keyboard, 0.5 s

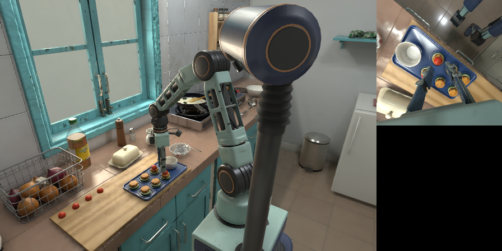R -123 655 968, 0 100 0, 31 0 -95, 39. Base. Camera 750, 0 42 91, 100 0 0

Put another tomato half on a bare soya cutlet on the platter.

> a108 f8 s34
